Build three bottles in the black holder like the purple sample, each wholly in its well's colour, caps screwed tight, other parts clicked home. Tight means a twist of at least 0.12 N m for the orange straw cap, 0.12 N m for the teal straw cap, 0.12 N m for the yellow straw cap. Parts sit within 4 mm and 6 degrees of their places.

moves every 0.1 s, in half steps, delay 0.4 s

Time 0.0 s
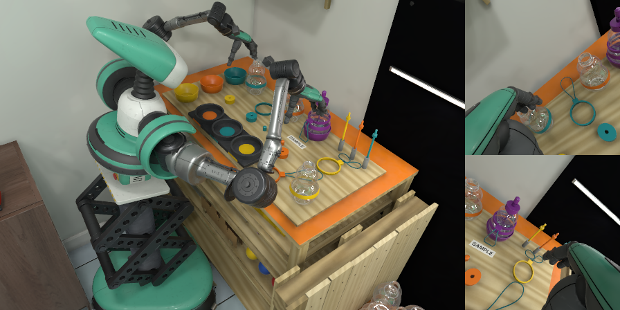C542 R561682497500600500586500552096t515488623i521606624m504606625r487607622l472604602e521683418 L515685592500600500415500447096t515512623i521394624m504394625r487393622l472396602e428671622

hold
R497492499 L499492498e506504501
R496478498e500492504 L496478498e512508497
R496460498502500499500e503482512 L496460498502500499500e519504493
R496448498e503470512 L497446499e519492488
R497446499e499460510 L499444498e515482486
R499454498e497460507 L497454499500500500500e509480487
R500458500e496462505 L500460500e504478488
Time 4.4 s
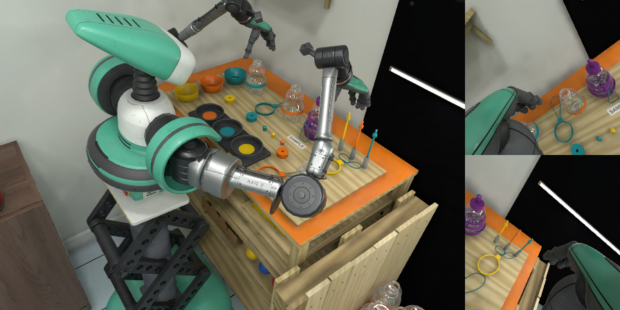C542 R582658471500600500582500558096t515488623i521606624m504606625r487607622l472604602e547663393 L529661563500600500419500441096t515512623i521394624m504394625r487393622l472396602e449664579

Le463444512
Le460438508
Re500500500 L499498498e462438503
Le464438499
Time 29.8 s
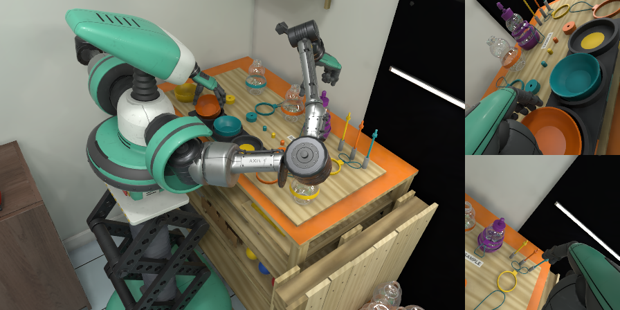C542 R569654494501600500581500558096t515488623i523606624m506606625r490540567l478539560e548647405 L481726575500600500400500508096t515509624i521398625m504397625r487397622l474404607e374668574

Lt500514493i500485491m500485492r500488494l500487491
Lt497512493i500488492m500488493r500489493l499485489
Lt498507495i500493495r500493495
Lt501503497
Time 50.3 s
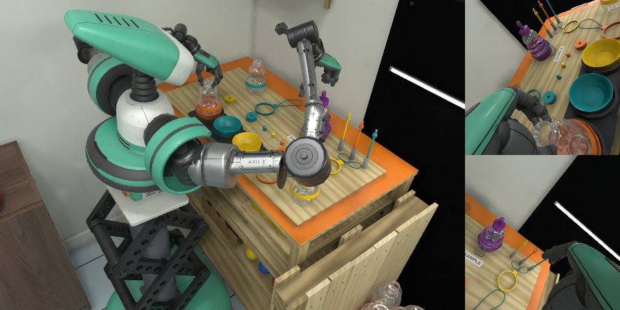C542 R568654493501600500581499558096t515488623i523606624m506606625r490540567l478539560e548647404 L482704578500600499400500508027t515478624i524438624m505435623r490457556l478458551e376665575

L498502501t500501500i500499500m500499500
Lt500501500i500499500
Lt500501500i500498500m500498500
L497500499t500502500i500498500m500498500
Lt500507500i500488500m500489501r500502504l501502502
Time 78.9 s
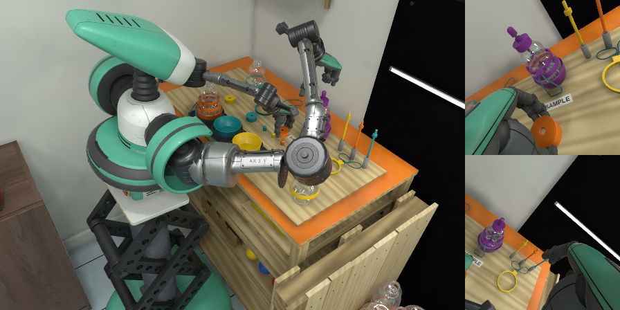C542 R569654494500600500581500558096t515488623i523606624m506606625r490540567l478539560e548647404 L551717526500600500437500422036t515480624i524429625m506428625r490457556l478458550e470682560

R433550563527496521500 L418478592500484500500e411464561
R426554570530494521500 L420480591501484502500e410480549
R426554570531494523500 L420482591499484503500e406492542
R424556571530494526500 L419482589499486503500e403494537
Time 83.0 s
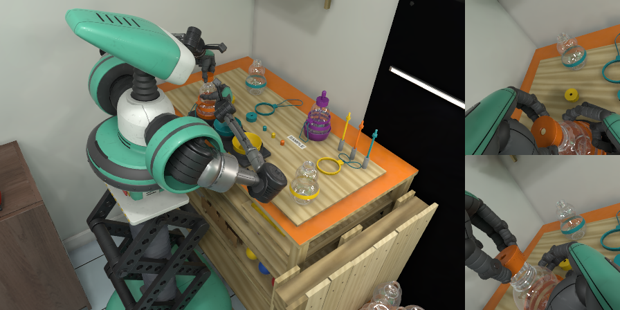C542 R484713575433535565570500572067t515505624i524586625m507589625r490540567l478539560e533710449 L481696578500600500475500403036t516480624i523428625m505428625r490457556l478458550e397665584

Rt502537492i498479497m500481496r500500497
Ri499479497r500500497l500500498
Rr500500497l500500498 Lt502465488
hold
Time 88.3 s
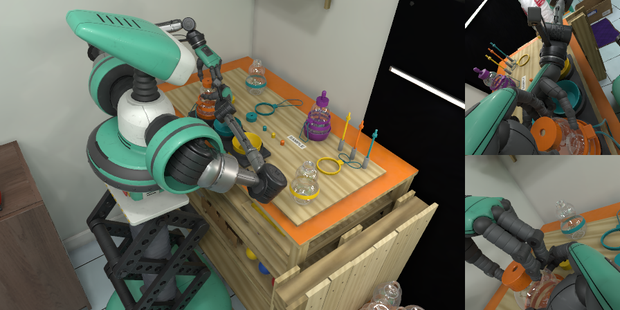C542 R484713575433534566570500572058t516510624i524582625m507585625r490543556l478542551e533711449 L482701577499600500417499555050t515486625i524421625m506421626r490460565l478461557e385666580

L500498500501392497500
L501500502502390499500
L503498501500390500500e577506544
L504500502500390500500
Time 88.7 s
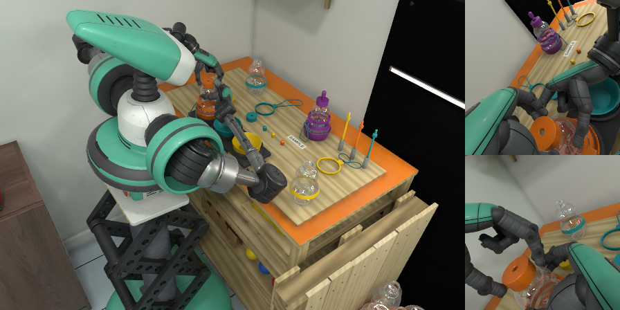C542 R484713575433534566570500572058t516510624i524582625m507585625r490543556l478542551e533711449 L482702577499600500400499493050t515486625i524421625m506421626r490460566l478461559e375664574

L501498502501398502500
L500502500501432502500
hold
L498500501499494503500
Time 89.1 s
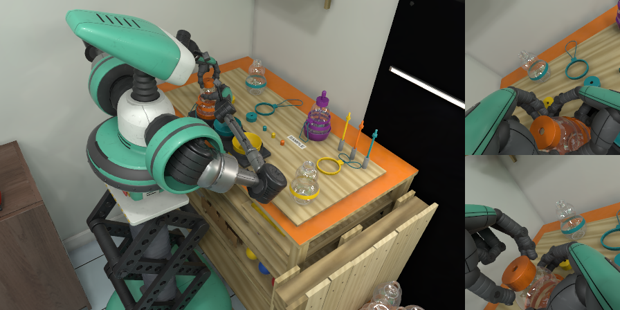C542 R484713575433534566570500572058t516510624i524582625m507585625r490543556l478542551e533711449 L482702577500600499432499426050t515486625i524421625m506421626r490460566l478461559e382665579

hold
hold
hold
hold
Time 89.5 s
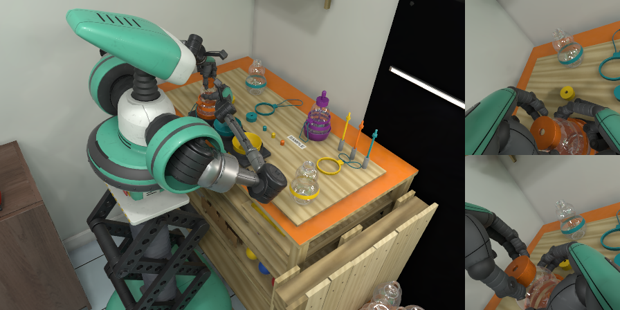C542 R485713575433534566570500572058t516510624i524582625m507585625r490543556l478542551e533710449 L482701577501600500475500403050t515486625i524421625m506421626r490460566l478461559e397666584

hold
Lt500495500i500504500m500505500
Li500505500
Lt500495500i500505500m500505500
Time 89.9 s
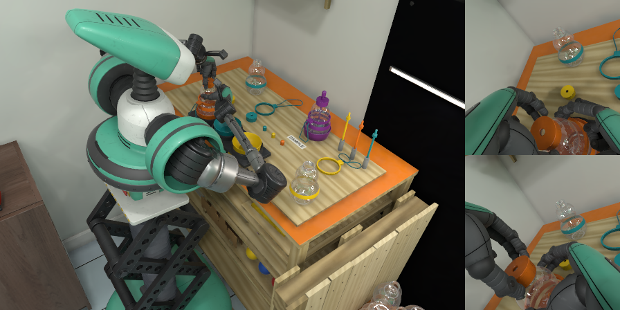C542 R484713575433534566570500572058t516510624i524582625m507585625r490543556l478542551e533710449 L482701577500600500475500403050t515486625i524421625m506421626r490460566l478461559e397666584

Lt500496500i500505500m500505500
Lt500501500i500505500m500501500
Lt500497499i500501500m500502499
Lt501482496i499506498m500508497r500500498l501500499
Lt502472493i499511497m500513496r500500497l501500497
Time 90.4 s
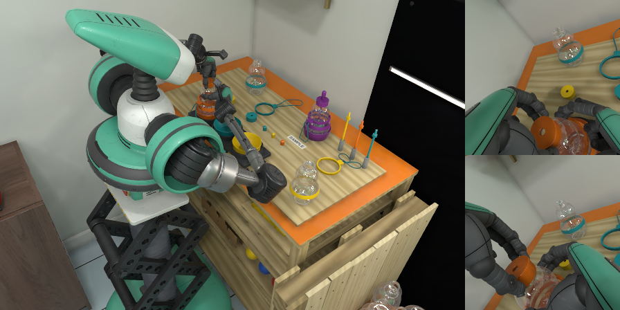C542 R484713575433534566570500572058t516510624i524582625m507585625r490543556l478542551e533710449 L482701577500600500475500403041t515482625i524426625m506426626r490460566l478461559e397666584

L499500498500506500500
L499500498500520500500t502475494i499512498m499513496r500500497l501500497
L500502500500542500500r500500497
L499502498500574500500l500500498
L499502498500598500500t502472492i498514497m500514496r500500497l500500498
L498502497500608500500t502469490i498515496m500516495l500500498
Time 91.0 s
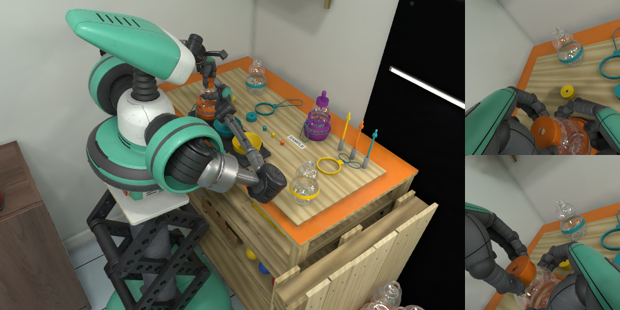C542 R484713575433534566570500572058t516510624i524582625m507585625r490543556l478542551e533710449 L482702577500600500475500403037t515480624i524428625m506427625r490460564l479461557e397666584

L499502498499608498500t503466488i498517495m500518494r499499497l500499498
L499502498499608498500l500499498
L500502500499608498500
L500502500499610498500r500499499l500499499
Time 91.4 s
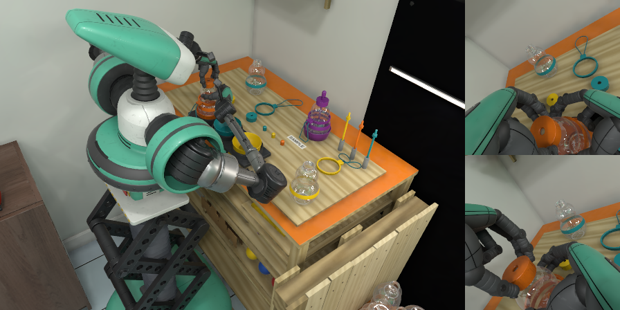C542 R484713575433534566570500572058t516510624i524582625m507585625r490543556l478542551e533710449 L482702577499600500434499425037t515479624i524428625m505427625r491460560l479460554e384665579

L500502500499610498500
L502500499499610498500
L502500499500610500500r500499499e569510539
L501500497500610500500
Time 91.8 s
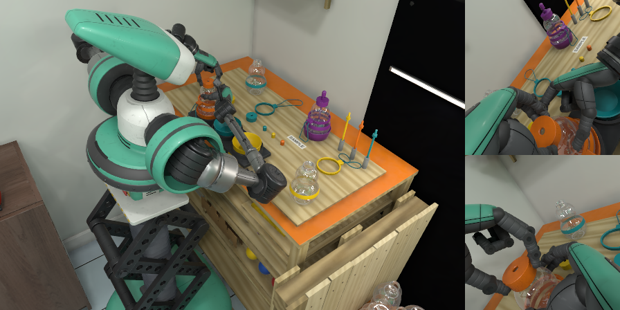C542 R484713575433534566570500572058t516510624i524582625m507585625r490543556l478542551e533710449 L482702577499600501400499490036t515479624i524428625m505427625r490459557l479459552e375663574

L499500498500610500500
L499502498498610501500
L501502497498594501500e585506522
L501500497501556502500
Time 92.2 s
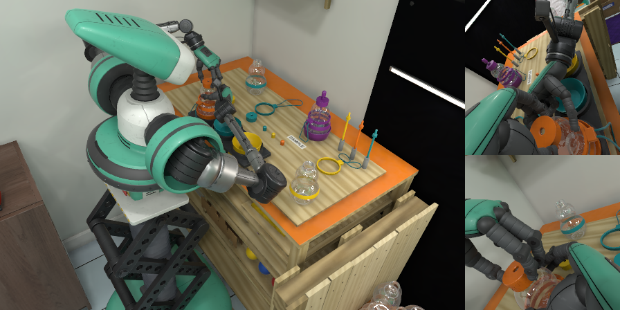C542 R484713575433534566570500571058t516510624i524582625m507585625r490543556l478542551e533710449 L481702577500600500421500561036t515479624i524429625m505428625r490458557l478459551e384665580

L499500498501520502500
hold
hold
hold
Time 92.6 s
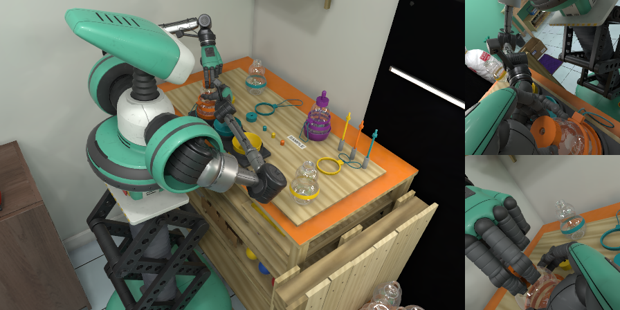C542 R484713575433534566570500571058t515510624i524582625m507585625r490543556l478542551e533710449 L481702577500600500475500597036t516480624i524429625m505428625r490458556l478459551e401667585

hold
hold
Lt501465489m500516494r500499499
Lt500475493i498512497m500512496r500499500
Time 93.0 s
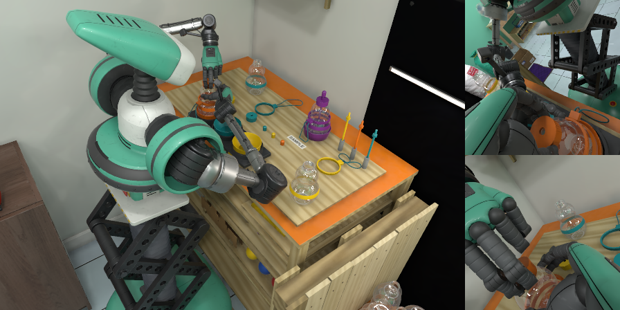C542 R484713575433534566570500572058t516510624i524582625m507584625r490543556l478542551e533711449 L481702577500600500490500600036t516480624i524429625m505428625r490458556l478459551e404667586

L499498498t500493499i499503499m500504499r499500500
Lt500501500i500499500m500499500r500501500
Lt500501500i500499500
Lt500501500i500498500m500498500
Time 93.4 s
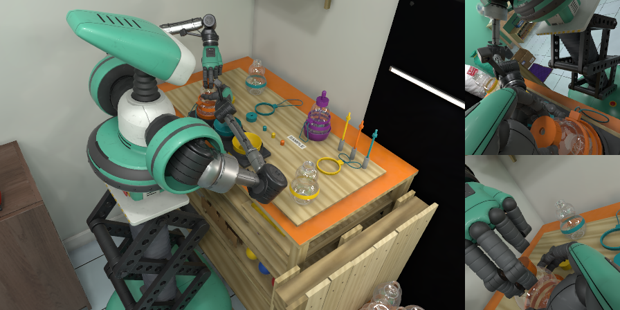C542 R485713575433534566570500572058t516510624i524582625m507584625r490543556l478542551e533711449 L481702577500600500490500600036t516480624i524429625m505428625r490458556l478459551e404667586

Lt500501500i500497500m500497500
Rt503536492m499484497 L500500500500496500500t500505500i500494500m500494500r500500502l500501501
L500498500500482500500
L500498500500464500500t499502500m501497500r500501506l500502505
L500498500500436500500t499499500r500501504l500501504
L499500498500412500500
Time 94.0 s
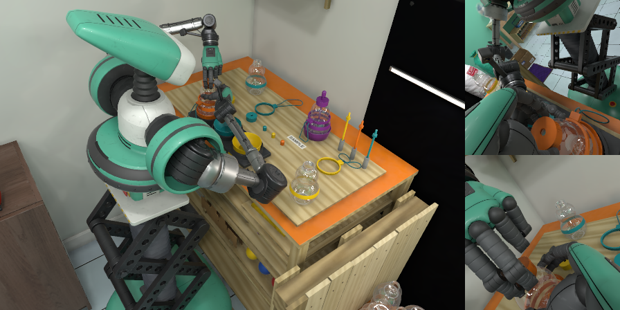C542 R484713575433534566570500572058t516510624i524582625m507584625r490543556l478542551e533711449 L481702577500600500490500600042t516484624i524427625m505426625r490458556l478459551e404667586

L499498498500400500500r500500502l501500502
L499498498500398500500
L500498500500398500500r500500502
L502500499502398499500r500500502l500500502
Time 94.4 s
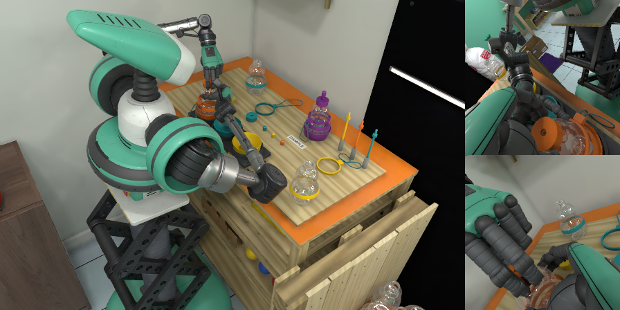C542 R484713575433534566570500572058t516510624i524582625m506584625r490543556l478542551e533711449 L482702577500600500466500594051t515487624i524421625m506421625r490459561l478461555e398667585

L502500499501398497500
L502498499501398497500r500500502
L500498500499398498500l500500501
L503498501500408500500
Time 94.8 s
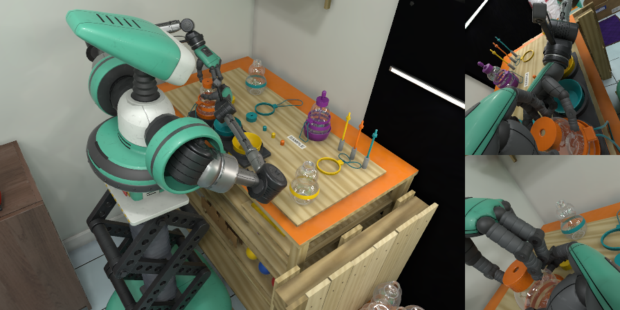C542 R484713575433534566570500572058t516510624i524582625m506584625r490543556l478542551e533711449 L481702577499600500413499550050t515486624i524421625m506421625r490459563l479461557e382665579

L503500501500440500500
hold
L498500501500496500500
hold
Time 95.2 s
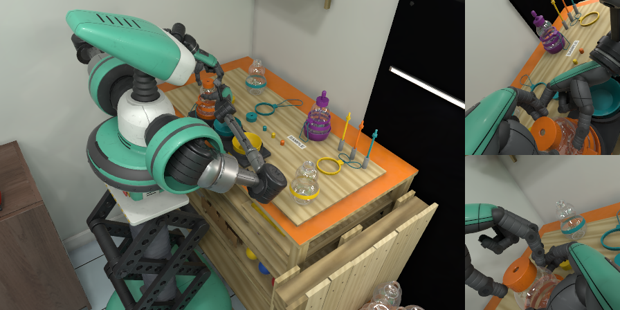C542 R484713575433534566570500572058t516510624i524582625m506584625r490543556l478542551e533711449 L482702577500600500402500481050t515486624i524421625m506421625r490459566l478461559e374664574

Lt500499500m500501500
Lt500495500i500505500m500505500
Lm500505500
Lt500495500m500505500
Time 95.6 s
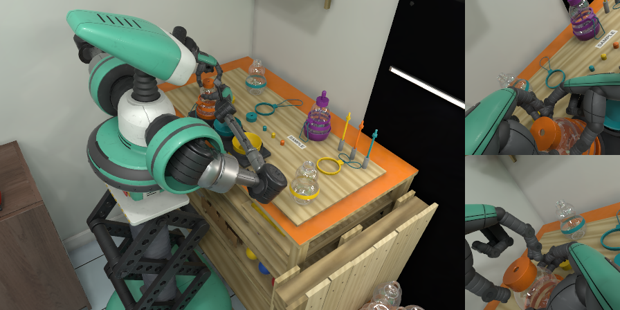C542 R485713575433534566570500572058t516510624i524582625m506584625r490543556l478542551e533711449 L482702577500600500410500456050t515486624i524421625m506421625r490459566l478461560e376664575

Lt500496500i500504500m500505500
Lt500501500i500504501m500501500
Li500504501
Lt500491498i499502499m500505498
